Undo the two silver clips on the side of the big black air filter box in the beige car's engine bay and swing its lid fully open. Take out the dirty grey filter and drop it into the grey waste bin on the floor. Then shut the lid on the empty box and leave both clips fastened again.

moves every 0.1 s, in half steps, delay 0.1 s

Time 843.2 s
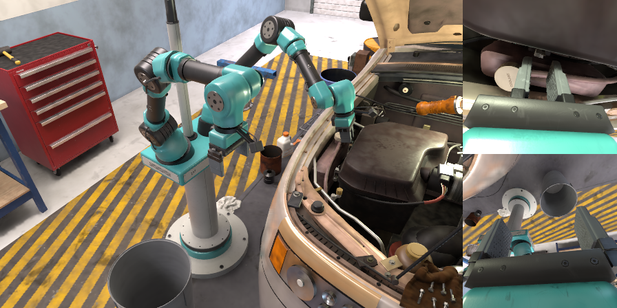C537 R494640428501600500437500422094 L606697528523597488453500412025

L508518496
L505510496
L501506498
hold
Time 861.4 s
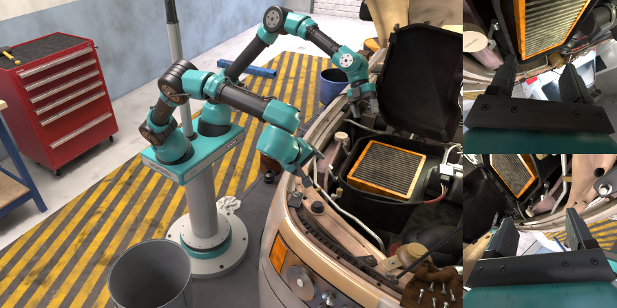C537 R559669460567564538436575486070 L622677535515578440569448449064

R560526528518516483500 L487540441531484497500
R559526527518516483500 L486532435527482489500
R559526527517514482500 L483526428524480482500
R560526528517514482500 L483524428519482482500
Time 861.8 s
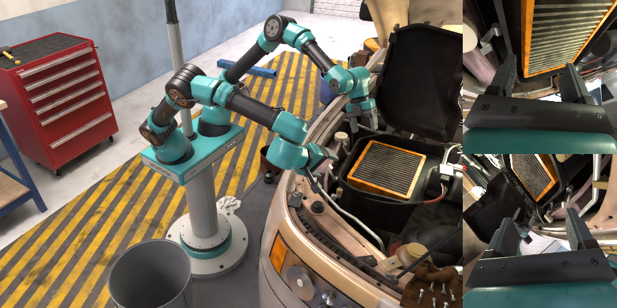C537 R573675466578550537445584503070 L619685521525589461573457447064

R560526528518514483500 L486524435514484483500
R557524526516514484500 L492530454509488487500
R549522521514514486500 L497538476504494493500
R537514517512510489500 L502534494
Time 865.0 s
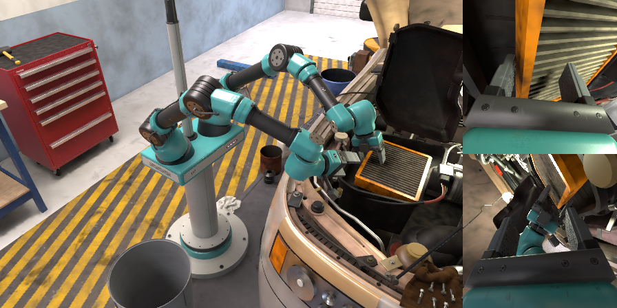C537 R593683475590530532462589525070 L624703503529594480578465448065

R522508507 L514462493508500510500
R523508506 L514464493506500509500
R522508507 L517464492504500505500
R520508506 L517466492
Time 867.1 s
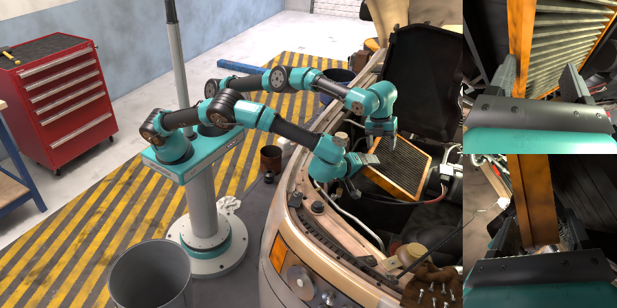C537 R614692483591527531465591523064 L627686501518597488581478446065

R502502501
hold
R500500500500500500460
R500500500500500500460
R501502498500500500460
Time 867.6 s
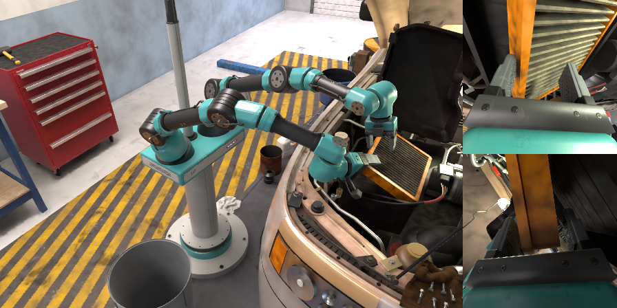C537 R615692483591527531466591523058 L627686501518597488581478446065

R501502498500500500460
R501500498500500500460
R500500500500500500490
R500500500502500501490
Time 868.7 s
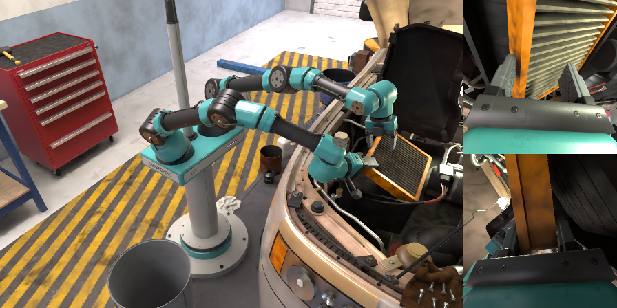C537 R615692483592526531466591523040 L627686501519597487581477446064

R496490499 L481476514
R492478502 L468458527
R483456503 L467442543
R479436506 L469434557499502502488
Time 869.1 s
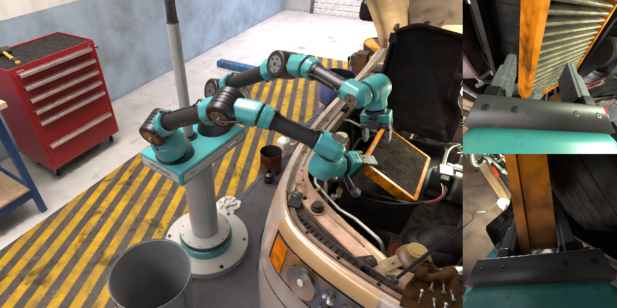C537 R613690483591529530464590523040 L622680505520597487581476446064

R475426505 L475428570496506502500
R474426507 L482432577492508504500
R472426506 L488436583488512507500
R471428504 L491440585486514507500
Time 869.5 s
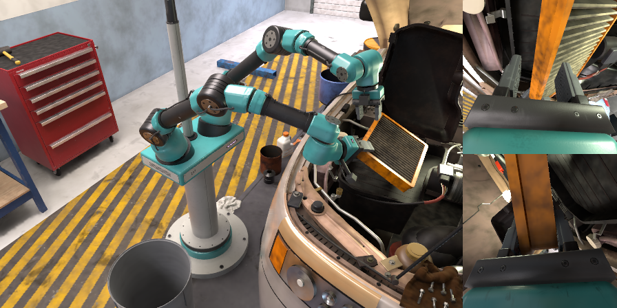C537 R607673485591529530464590522040 L617663523516597480578475442052

R463434502 L491442585484516509500
R452442499501498496500 L491444583483518511500
R438456492 L493456565480518508500
R424466488499500494500 L494468549477518506500
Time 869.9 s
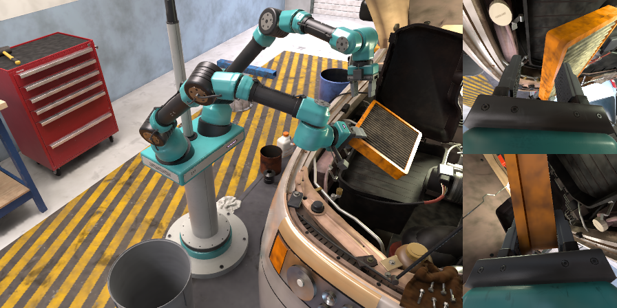C537 R595661484590530531463590521040 L616651541507593465572471436052

R410478481497500493500 L493480532473518504500
R399484478496498495500 L496488521471518504500
R397486477498498496500 L498492513470516502500
R396486479498498496500 L501488513468514498500
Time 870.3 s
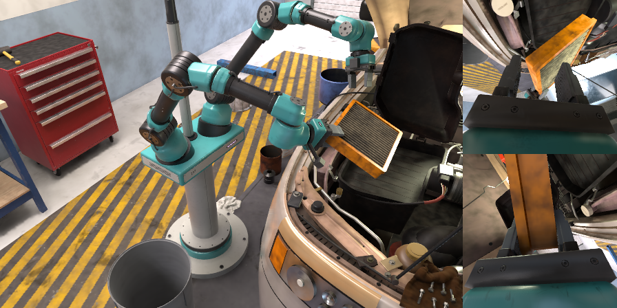C537 R574657480590531531463591517040 L615648546499584445564458435052

R393488477496498495500 L501482513466512497500
R395488478496498495500 L504482512467510495500
R396488476498498496500 L506476516465508491500
R396488476498498496500 L507474519466504489500
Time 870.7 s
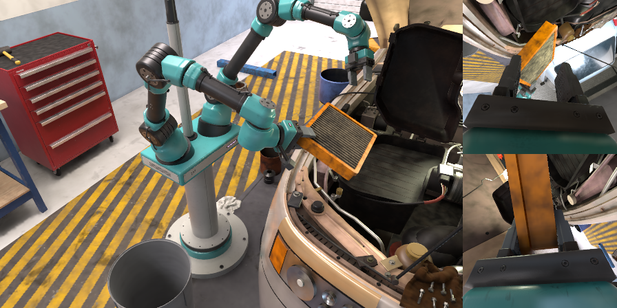C537 R553655476589532532462592513040 L615644548497569428557442442052

R395488478498500496500 L511470519467502488500
R393488477496500495500 L513468523467498485500
R396488476496498495500 L517466526469494482500
R396488476 L517464528472492481500
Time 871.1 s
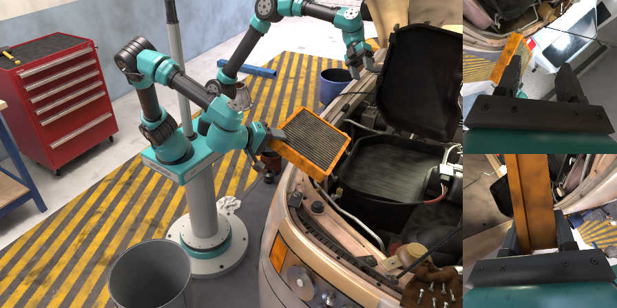C537 R530654471589534532462592509040 L618638553504548413550423460052

R393488477498500496500 L521464533472490481500
R396490476496500495500 L523464537472486481500
R396490476496498495500 L526462541474482481500
R393488477496498495500 L526462544480480479500
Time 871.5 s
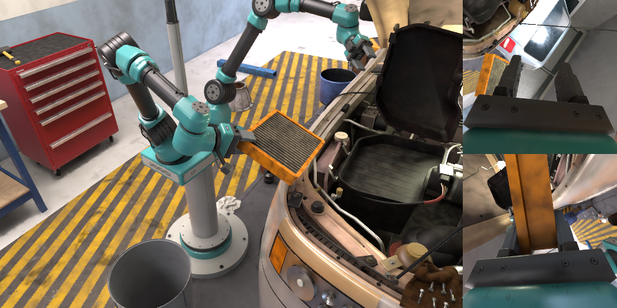C537 R503652465588536532461592504040 L624628562520525405539409485052

R393488477496500495500 L528464548483478479500
R394488475498500496500 L529464553483474479500
R398490476498498496500 L527466557486472481500
R394488475496498495500 L528468559488470482500
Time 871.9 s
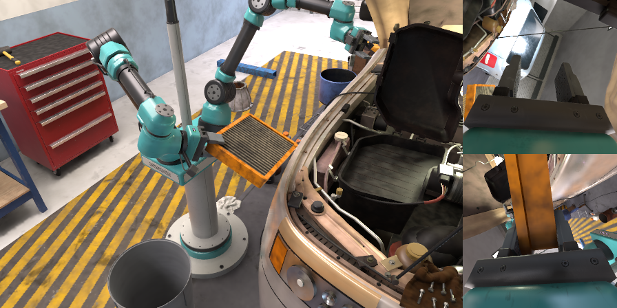C537 R480649461587537533461592500040 L630620573541508409525403503052

R394490475496500495500 L529470560491470484500
R395490478496500495500 L528472562494470487500
R398498480495498497500 L527480542495476489500
R401504482492498497500 L527486521496484492500
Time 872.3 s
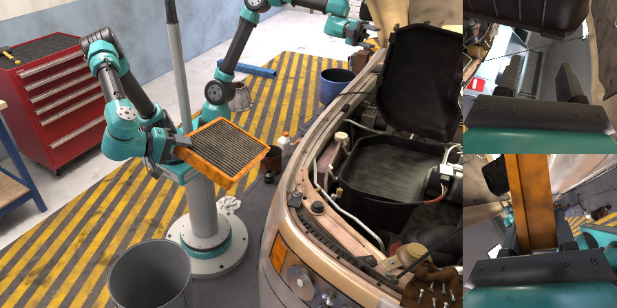C537 R459648457587538532461592496040 L635615585558499419515402511052

R407512484491498496500 L528492494498490496500
R412520487489496495500 L523496479
R417530491488494497500 L517498478
R420536494485494497500 L512498486
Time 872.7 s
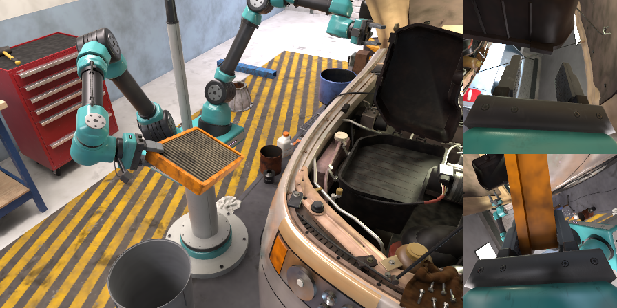C537 R437653454585543531460590484040 L641614583563497423511402514052

R425546498483492496500
R430554501482492498500
R435562504481492497500
R438568509478490497500
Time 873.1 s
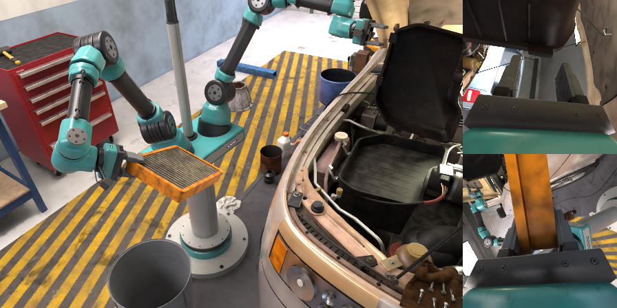C537 R421664454582549529460586467040 L642613582563496423511402514052

R442578512475488498500
R450584514475488498500
R453592517475486498500
R455594521472486498500
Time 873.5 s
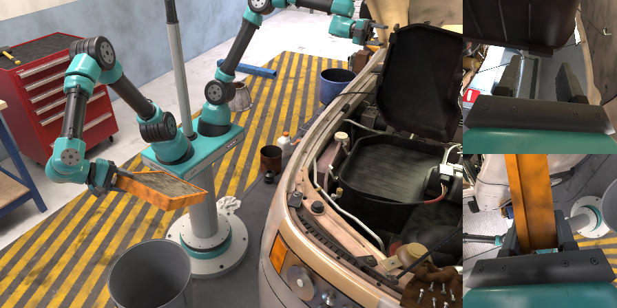C537 R411681456579556525462577448040 L642613582563496423511402514052

R457594522471486497500
R457594522472486496500
R456594519472486498500
R456594519472486498500
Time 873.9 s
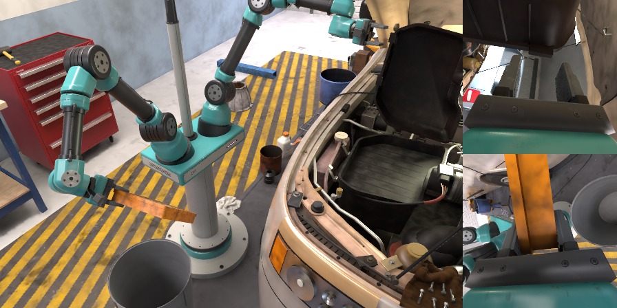C537 R400706461575564518468558425040 L642613582563496423511402514052

R458594520471486497500
R458594520471486497500
R455594521472486498500
R456594519472486498500
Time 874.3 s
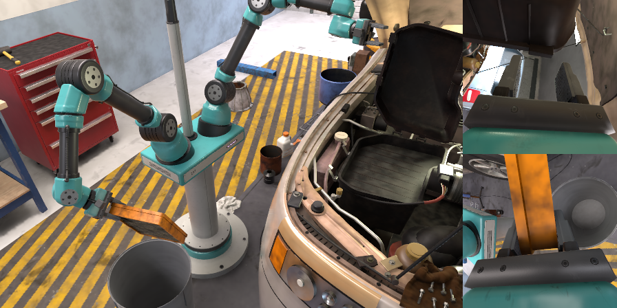C537 R391725464572569510474540412040 L642613582563496423511402514052

R462594518472486498500
R466594516475488498500
R471596514482490498500
R478598512487492498500
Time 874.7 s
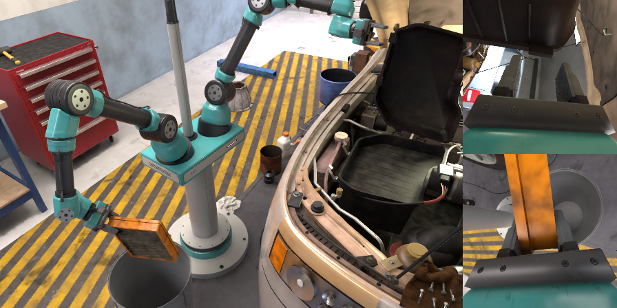C537 R382750468570571501483519403040 L642613582563496423511402514052

R486598507491494496500
R492598504495498497500
R496600502
R499600502501498496500
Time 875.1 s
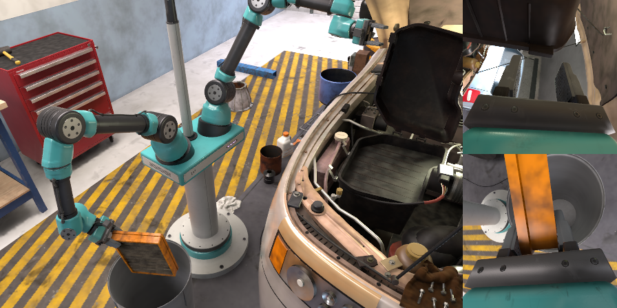C537 R380773469569572499485513402040 L642613582563496423511402514052

R499602502
R500600500
R500596500
R501588503
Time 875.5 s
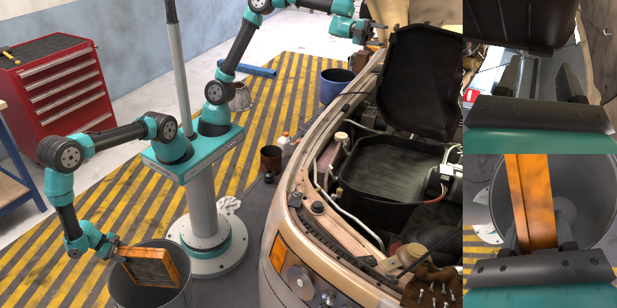C537 R380793469570572500486513402040 L642613582563496423511402514052

R499566502
R500538500
R500516500
hold
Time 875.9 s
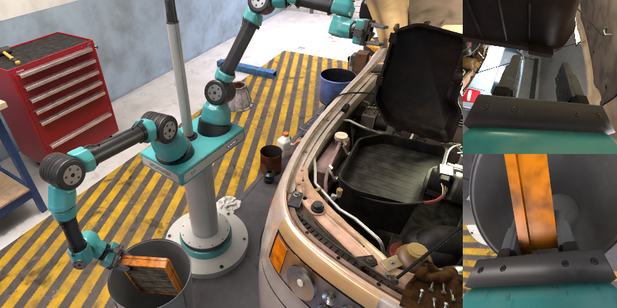C537 R380807469570572500486514402040 L642613582563496423511402514052

hold
hold
R502498501499500497540 L502500497500500500496
R502498501499500497540 L503500495
R500498500501500496540 L507502490
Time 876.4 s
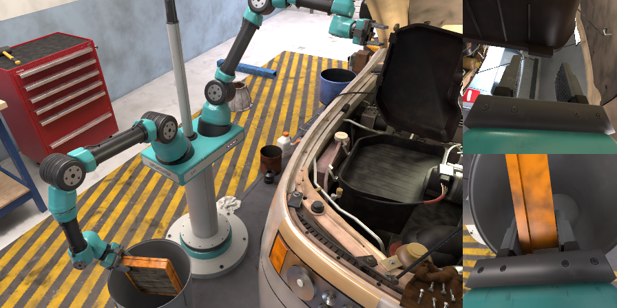C537 R380807469570572500486513402051 L642613581563496423511402514048

R498500499499500497540 L509500487500502500500
R500500500500500500534 L510500485
R500498500 L511498488
R500486500499500504500 L508500491
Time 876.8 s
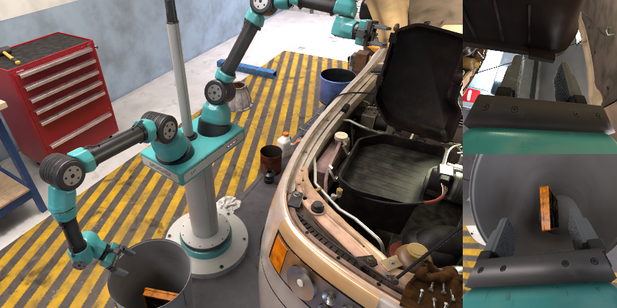C537 R380806469570571500486514402087 L644613578563497422512402514048

R498468499499500512500 L504502493501500498460
R496438499500498522500 L502500497501500498460
R492414502499498531500 L501500498500500500460
R482404502498498532500 L502500501500500500462
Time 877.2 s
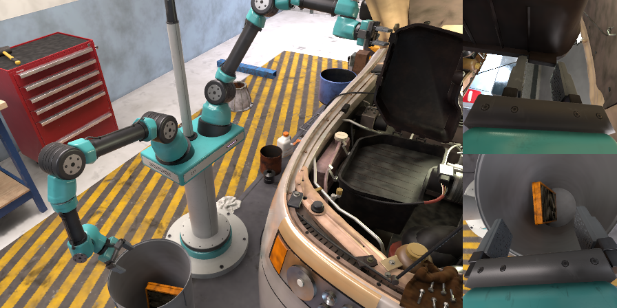C537 R379794469559581500485511402094 L645613577562496422511401513036

R469402503499496533500
R455406506499496533500
R445410507498498532500
R437412508499498531500
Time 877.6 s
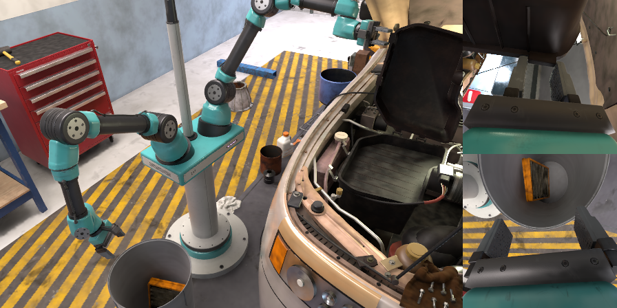C537 R371775470540592499485506401094 L645613577563496422511401513036

R432410508501498532500
R435414507501498532500
R441420506500498529500
R456440504500498522500
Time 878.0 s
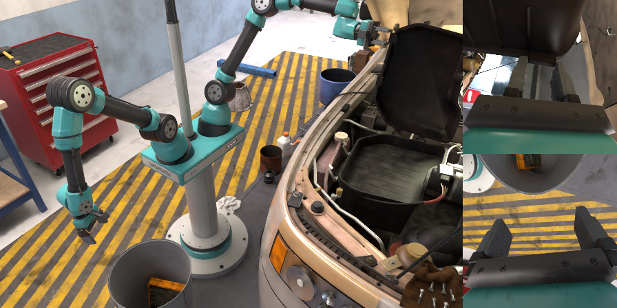C537 R355753472515599499485501401094 L645613577562496422511401513036

R471462504500498514500
R484484502
hold
hold
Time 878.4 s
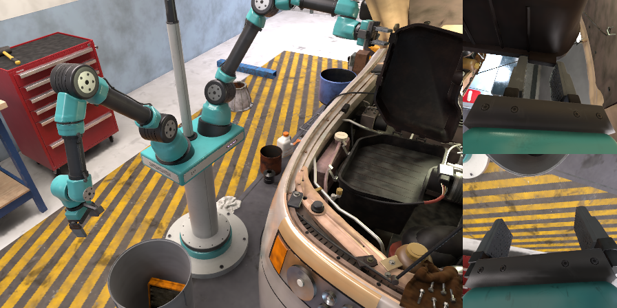C537 R352748473509600499486500401094 L645613577562496422511401513036

hold
L494498491503504499500
L486498478506508494500
L472496459511516491500
L462496446516524487500
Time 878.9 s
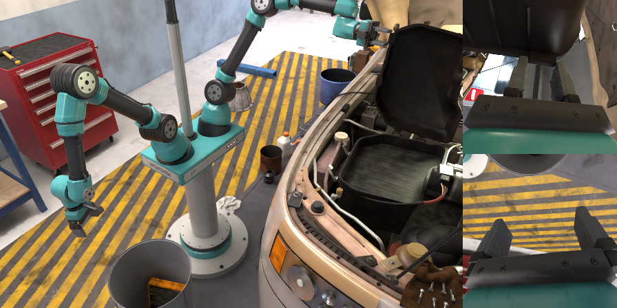C537 R352748473509600499486500401094 L642613573558498419508401508036

L458498441519530486500
L456500440521532487500
L456504440519534489500
L458506443521534490500
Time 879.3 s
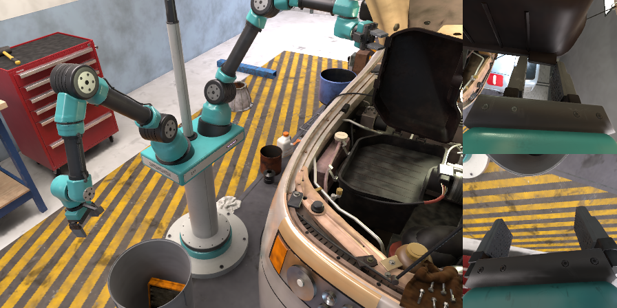C537 R351748473509600499486500401094 L632613560540505408498400494036

L460510445520534492500
L460512445522534493500
L460516445523532494500
L458518443525530495500
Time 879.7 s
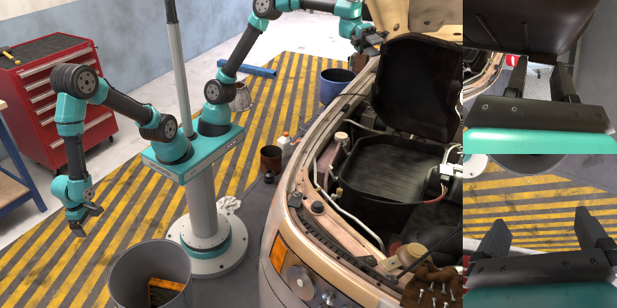C537 R351748473509600499486500401094 L623615549519517403488403480036

L456524440527530496500
L456528437527528496500
L454534436528526494500
L453540433531522494500
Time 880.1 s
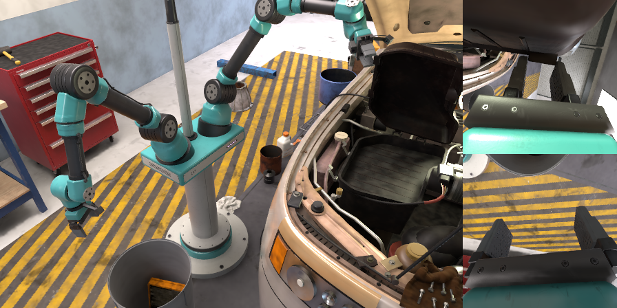C537 R352748473509600499486500401094 L614622535501536407478409464036

L451548429532520492500
L451554429532516492500
L453562433532514492500
L455566434532514492500
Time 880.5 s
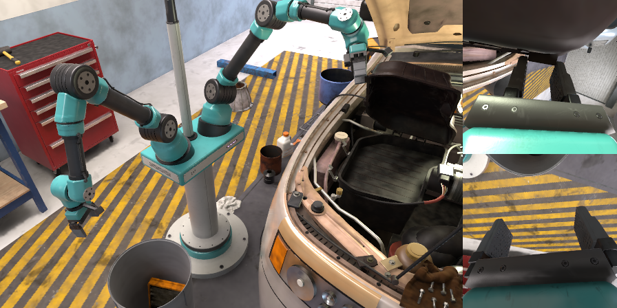C537 R351748473509600499486500401094 L603634520494559419467423446036

L457572438532512492500
L460578442531510489500
L462584446531510489500
L466586451531508489500
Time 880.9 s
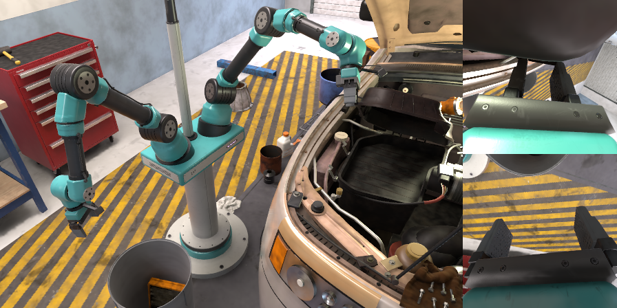C537 R351748473509600499486500401094 L594651507495578438457442431036

L469590456531508489500
L472592460529506488500
L476596464529506488500
L479600469529506488500
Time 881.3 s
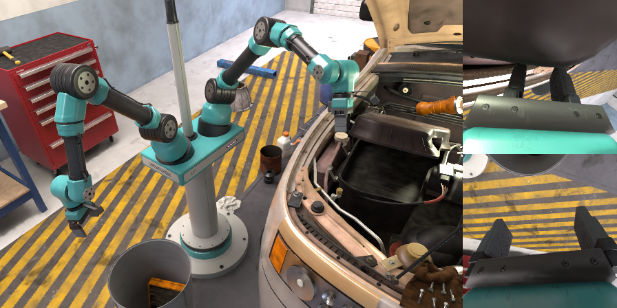C537 R352748473509600499486500401094 L588669498501590457451463421036

L484602477529504488500
L488598482526504486500
L492582487519504489500
L496566492516504491500
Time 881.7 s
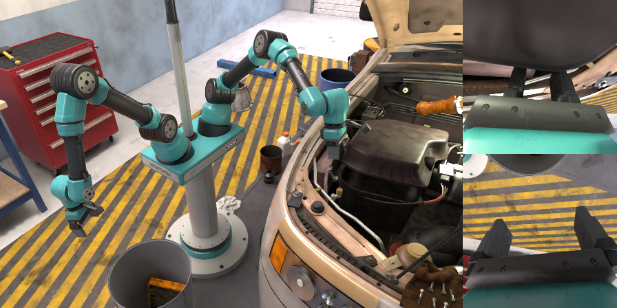C537 R352748473509600499486500401094 L585694493512597480447490416036

L498548496509502494500
L498532499505502496500
L498518499503502499500
L498510499500502500500
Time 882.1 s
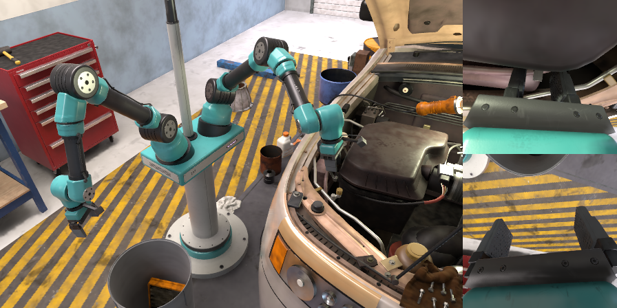C537 R351748473509600499486500401094 L584702493517598488447499415036

L498506499
L498508499499502502500
L498506499
L498502499499502502500
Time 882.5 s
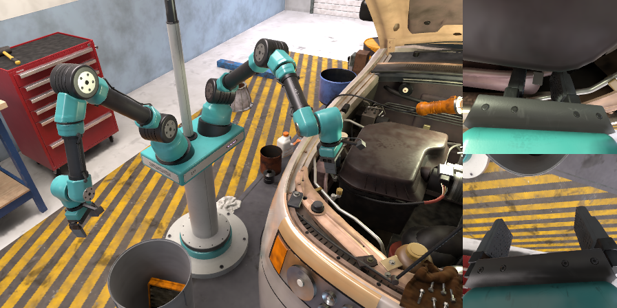C537 R351748473509600499486500401094 L584704493518598490447501415036

hold
L498500499
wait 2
L498498499496502502510
L498498499496502502508
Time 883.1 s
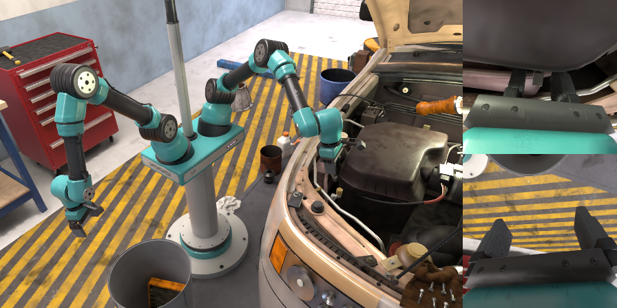C537 R351748473509600499486500401094 L584704493518598490447501415038

hold
L500502500499502502500
L500500500
L499496502
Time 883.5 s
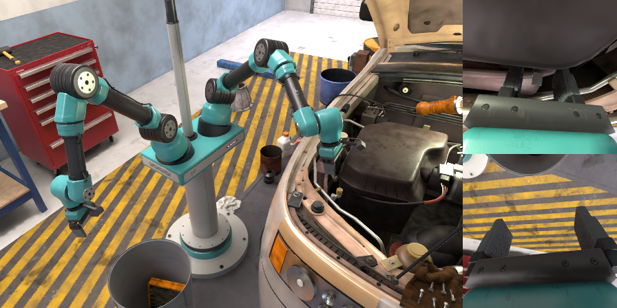C537 R352748473509600499486500401094 L584704493517598488446499416044

L496490502500502500500
L486480503
L477474506502502501500
L468476505
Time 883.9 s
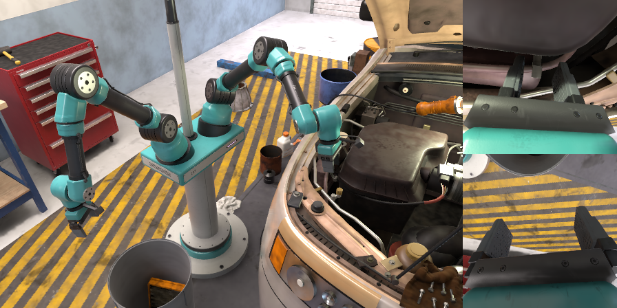C537 R351748473509600499486500401094 L581700494516598489444500417044

L461486501503500502500
L456498497502500504500
L460510495
L476518496502500501500
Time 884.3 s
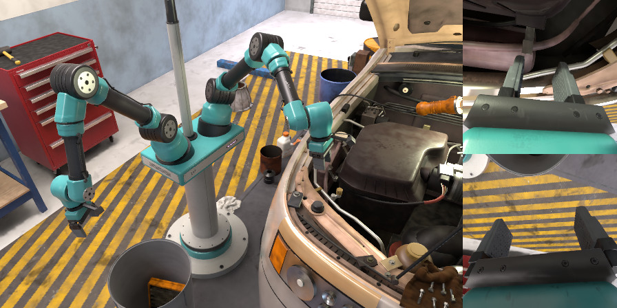C537 R351748473509600499486500401094 L572699493515598490444500417044

L491522496
L506516492
L518504488498500499500
L523498487497500498500
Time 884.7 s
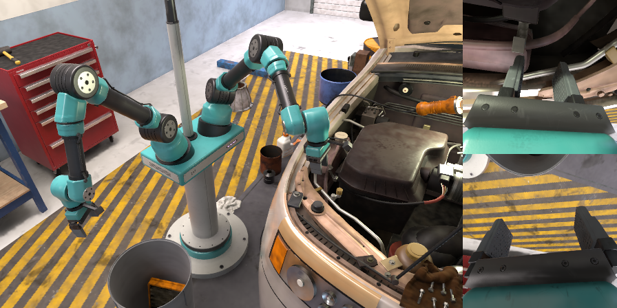C537 R352748473509600499486500401094 L573702492515598490444500417044

L524494485496500495500
L523494484497500493500
L523494484496500492500
L521498487496500495500
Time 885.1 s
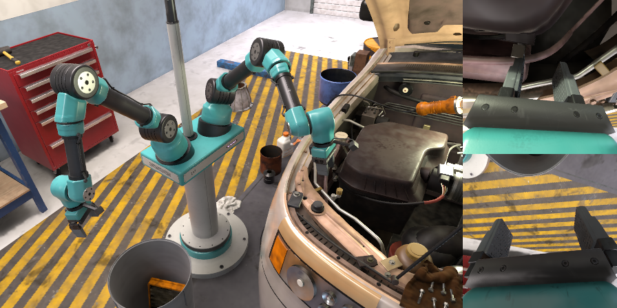C537 R351748473509600499486500401094 L578701488519597487444500417044

L517500489498500496500
L514500490
L513500492498500499500
L513500492
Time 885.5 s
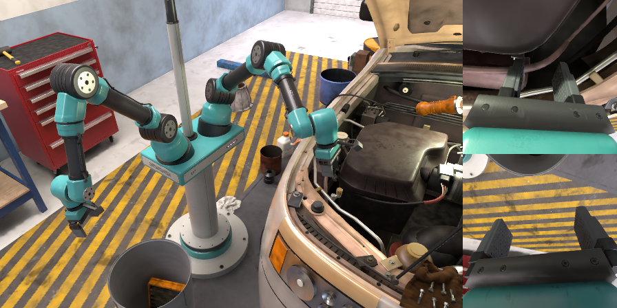C537 R351748473509600499486500401094 L580701486521597487445500417044

L514500490
hold
hold
L511498495
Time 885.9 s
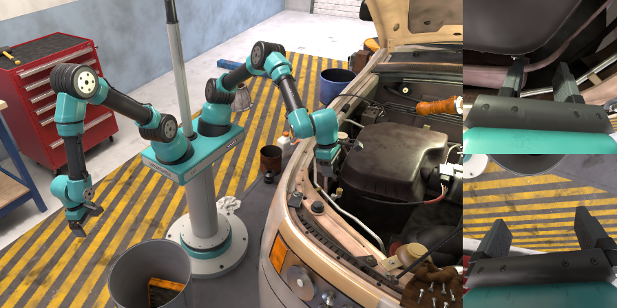C537 R351748473509600499486500401094 L580701486520597487446500416044

L506496499
L496490509498506499500
L491482525502504501500
L492474545502502504500
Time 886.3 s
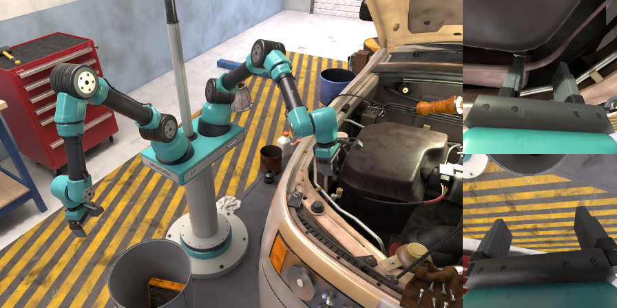C537 R352748473509600499486500401094 L580699489520597487445500416044

L502474562504502505500
L518480574504502505500
L526494580
R500500500499500502500 L533500587502500504500
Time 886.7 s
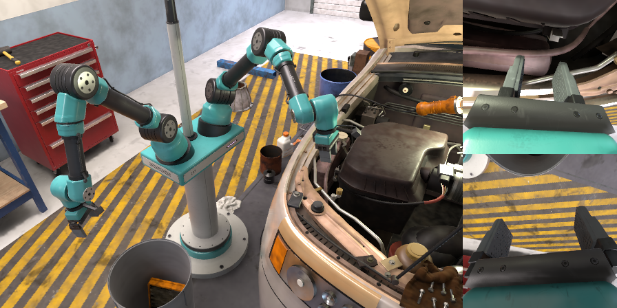C537 R351748473509600499486500401094 L582695502517598489444500417044

L533502587
L534506583
L530508573502500501500
L525516560
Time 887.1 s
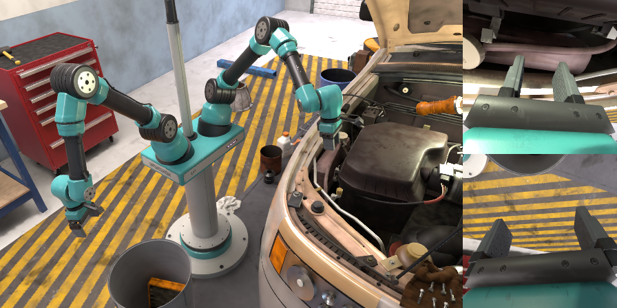C537 R351748473508600498486500401094 L590696523515598490444500417044

L520522542502500501500
L515528524
L509526508
L512516496
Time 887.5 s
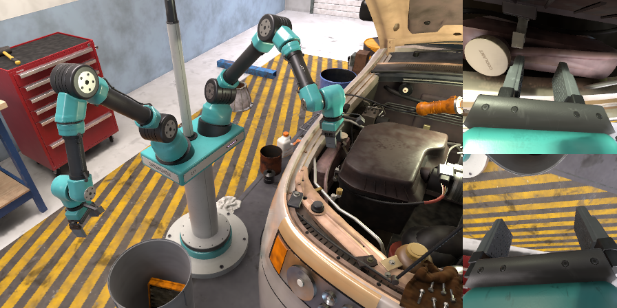C537 R351748473508600498486500401094 L593701529515598490444500417044

L519506489
L522498486497500498500
L524492485496500495500
L524492485497500493500
